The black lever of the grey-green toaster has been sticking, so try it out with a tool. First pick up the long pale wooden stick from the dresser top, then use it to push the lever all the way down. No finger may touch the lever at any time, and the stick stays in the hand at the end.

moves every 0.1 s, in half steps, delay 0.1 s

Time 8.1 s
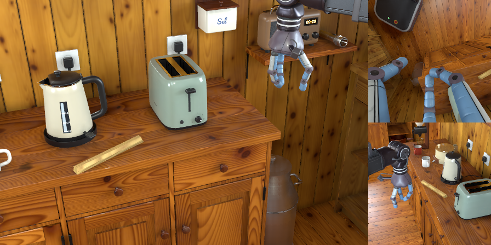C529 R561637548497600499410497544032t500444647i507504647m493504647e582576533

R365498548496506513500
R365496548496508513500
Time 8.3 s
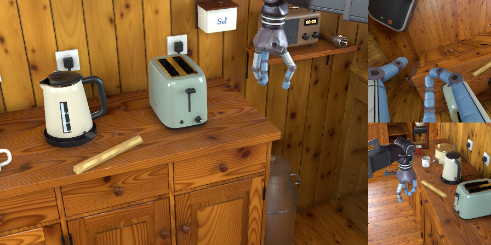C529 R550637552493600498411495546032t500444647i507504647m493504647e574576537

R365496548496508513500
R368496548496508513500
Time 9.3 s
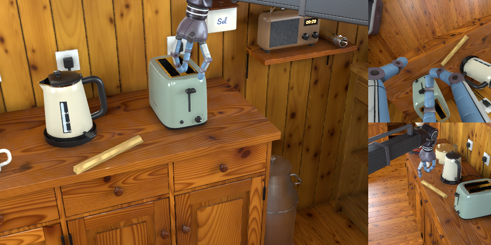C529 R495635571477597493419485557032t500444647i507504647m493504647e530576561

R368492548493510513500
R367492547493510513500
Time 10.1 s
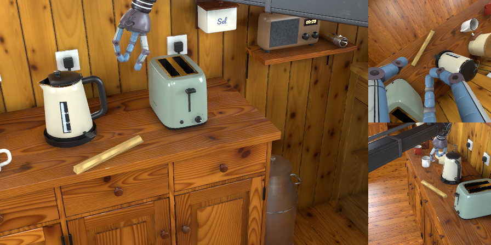C529 R451633587464592489428480567032t500444647i507504647m493504647e494576580

R449494518499504504500
hold
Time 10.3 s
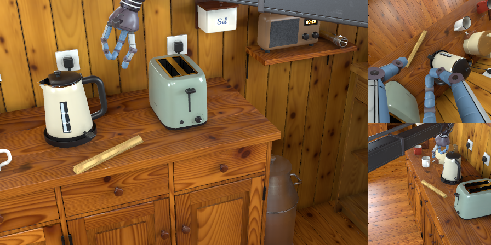C529 R443632590461591488431480569032t500444647i507504647m493504647e488576583

hold
hold
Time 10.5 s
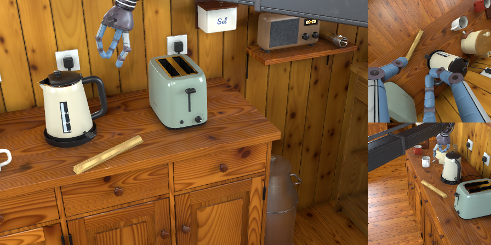C529 R440632591461591488431479570032t500444647i507504647m493504647e485576584

hold
R500502500
R500508500e501510501
R500518500e501520501
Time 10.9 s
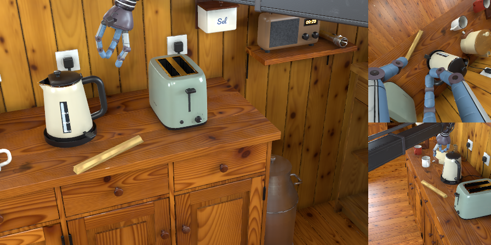C529 R440632591461591488431479570032t500444647i507504647m493504647e485576584

R500530500e501530501
R501542501e501542501
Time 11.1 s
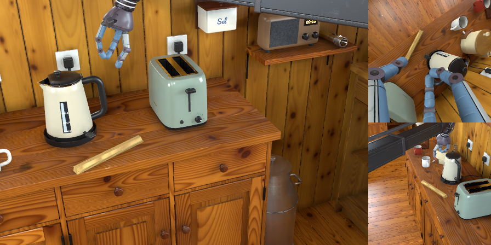C529 R440633591460591488431479570032t500444647i507504647m493504647e485577584

R501552501e500550500
R501562501e497556500
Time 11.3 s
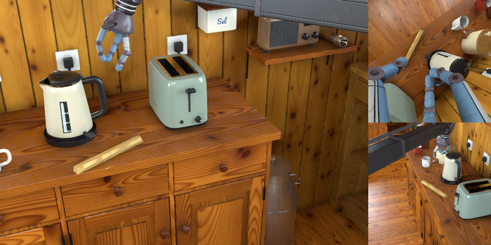C529 R440636591460591488431479570032t500444647i507504647m493504647e485580584

R500570500e494560497
R500572500e493560499
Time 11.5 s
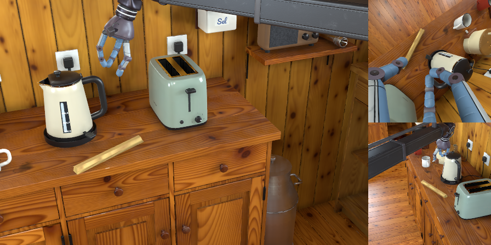C529 R440639591460591488431479570032t500444647i507504647m493504647e485584584

R501572499e494560497
R501570499e499560499
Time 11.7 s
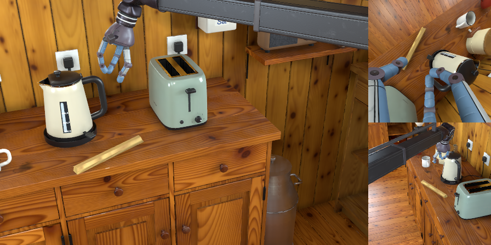C529 R440646591461592489431480570032t500444647i507504647m493504647e485589584

R501568499e500560500
R500570500e497560500
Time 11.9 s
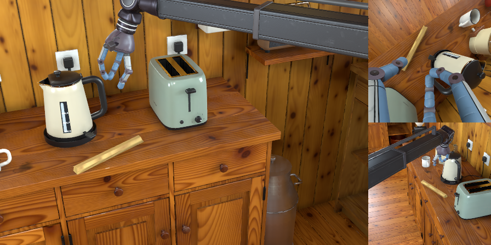C529 R440651591462592489431480569032t500444647i507504647m493504647e484594584

R500570500e499560501
R500570500e499560501
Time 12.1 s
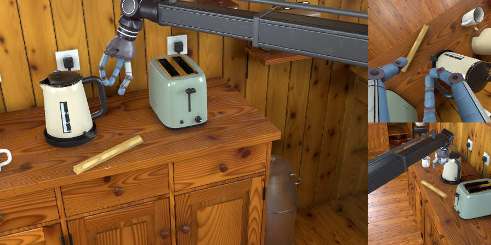C529 R440656591462592489431480569032t500444647i507504647m493504647e484599584

R500570500e500560500
R500570500e500560500
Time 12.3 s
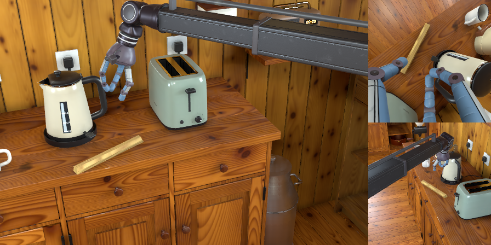C529 R440661591462592489431480569032t500444647i507504647m493504647e484604584

R500570500e500560500
R500570500e500560500
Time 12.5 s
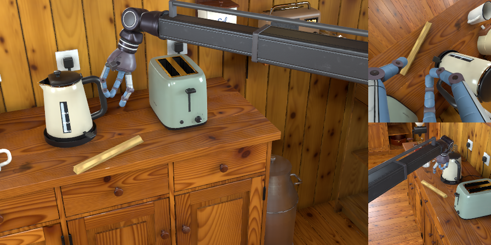C529 R440666591462592489431480569032t500444647i507504647m493504647e484609584

R500568500e500560500
R500568500e500560500
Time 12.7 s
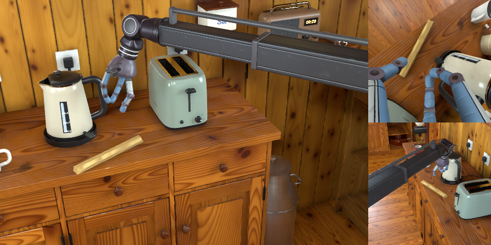C529 R440671591462592489431480569032t500444647i507504647m493504647e484614584

R500570500e500560500
R501568499e501560501
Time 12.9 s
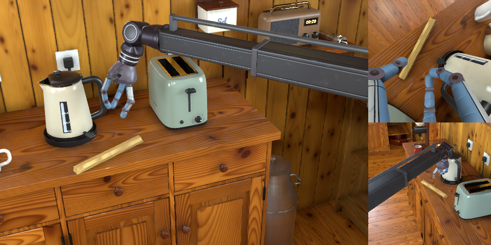C529 R440676591462592489431480569032t500444647i507504647m493504647e484619584

R501568499e500560500
R501570499e500560500
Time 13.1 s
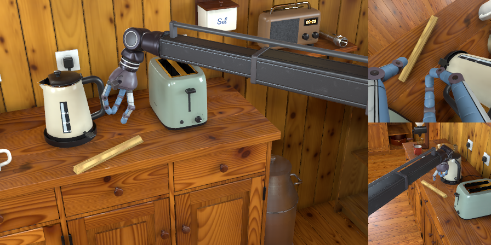C529 R440681591462592489431480569032t500444647i507504647m493504647e484624584

R500570500e499560501
R501568501e499560501
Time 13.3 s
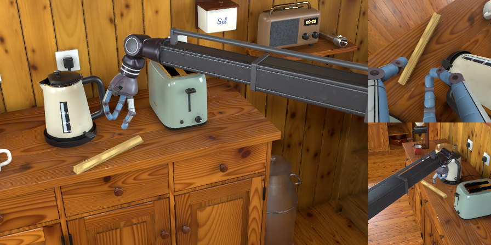C529 R440686591462592489431480569032t500444647i507504647m493504647e484629584

R500568500e501560501
R500564500e501560501
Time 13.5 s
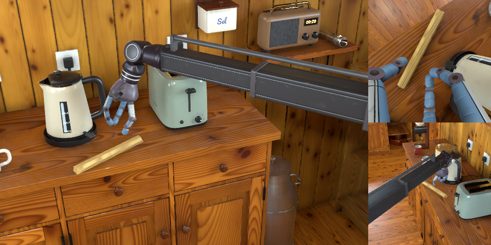C529 R440691591462592489431480569032t500444647i507504647m493504647e484634584

R500558500e506560503
R500548500e506552503
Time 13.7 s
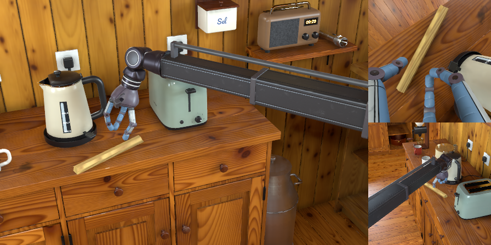C529 R440696591462592489431480569032t500444647i507504647m493504647e485639584

R501534501e506538503
R501518501e501520501
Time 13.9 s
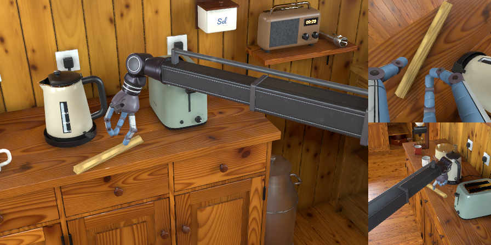C529 R440700591461591488431479570032t500444647i507504647m493504647e485644584

Re501510501
R500502500
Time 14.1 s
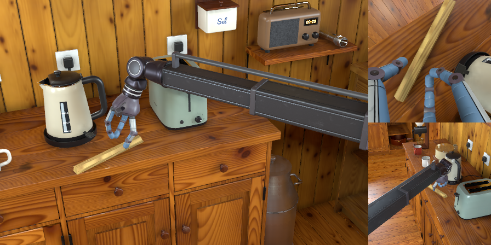C529 R440702591460591488431479570032t500444647i507504647m493504647e485646584

hold
hold
R500504500
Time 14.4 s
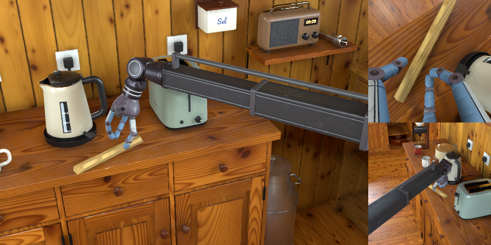C529 R440703591460591488431479570032t500444647i507504647m493504647e485647584

R500516500e501518501
R500530500e501532501
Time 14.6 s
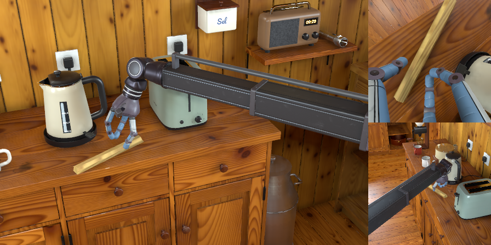C529 R440703591461591488431479570032t500444647i507504647m493504647e485647584

R500536500e501538501
R500530500e503530500
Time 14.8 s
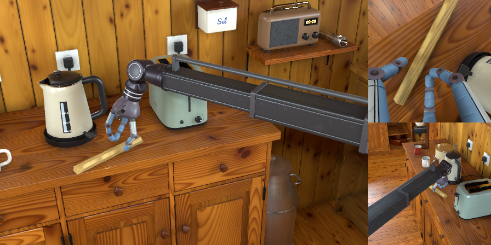C529 R440705591460591488431479570032t500444647i507504647m493504647e485648584

hold
hold
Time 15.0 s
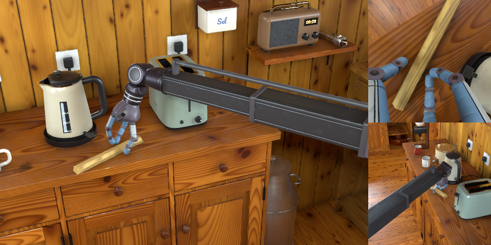C529 R440708591460591488431479570032t500444647i507504647m493504647e485652584

hold
Rt500501500
Rt500505500i496498500m504498500
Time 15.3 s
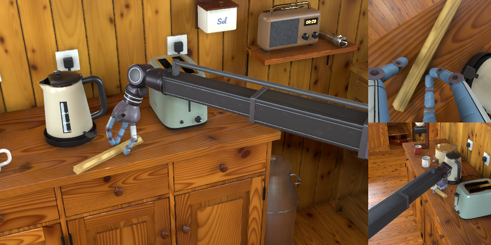C529 R440708591461591488431480570032t500445647i507504647m493504647e485652584

hold
Rt500505500
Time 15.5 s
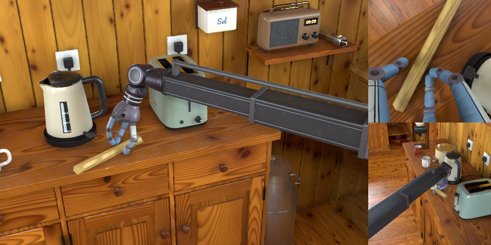C529 R440708591461591488431480570029t500447647i507504647m493504647e485652584

Rt500505500
Rt500505500
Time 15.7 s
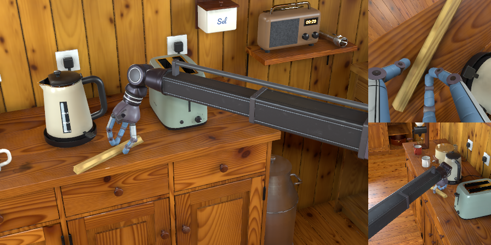C529 R440708591461591488431479570027t500450647i507503648m493503648e485652584

Rt500505500
Rt500505500
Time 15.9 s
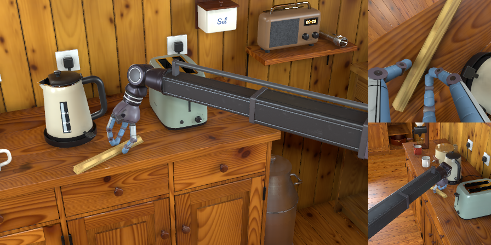C529 R440708591460591488431479570024t500453647i507503648m493503648e485652584

Rt500505500
Rt500505500
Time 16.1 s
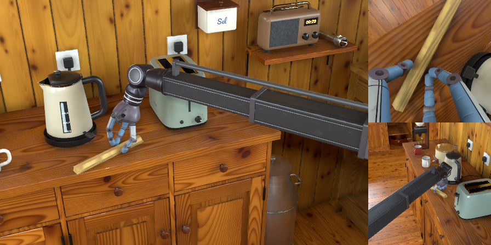C529 R440708591460591488431479570022t500456647i507503648m493503648e485652584

Rt500505500
Rt500505500
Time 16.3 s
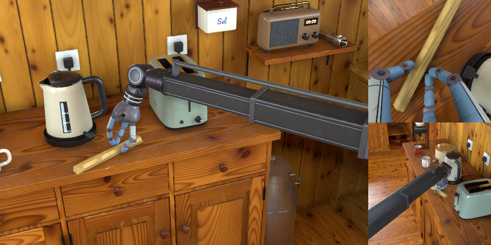C529 R440708591460591488431479570021t500459647i507503648m493503648e485652584

Rt500506500
Rt500506500
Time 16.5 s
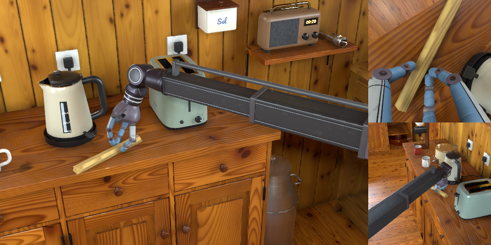C529 R440708591460591488431479570019t500462647i507503648m493503648e485652584

Rt500506500
Rt500503500
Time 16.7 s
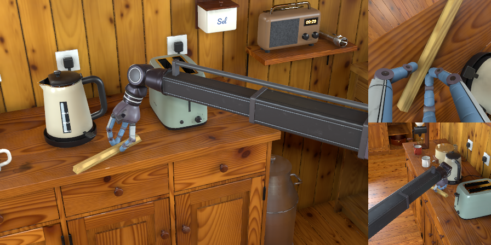C529 R440708591460591488431479570016t500466647i507503648m493503648e485652584

Rt500504499i492496496m508496496
Rt500506498i490495494m510495494
hold
Rt500506498i489496494m511495494
Ri490496495
hold
